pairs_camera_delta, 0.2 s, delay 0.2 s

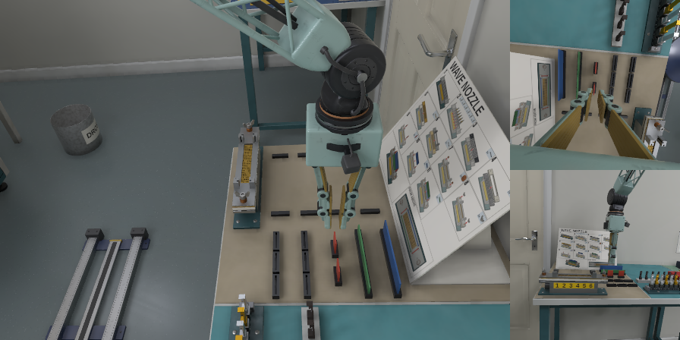R 159 90 851, 7 74 67, -99 -1 12, 16. Camera 766, -9 -74 -67

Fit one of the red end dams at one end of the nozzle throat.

position x=+5 y=+20 z=+18 rotation rx=-0.3 ry=-2.2 rz=-2.8
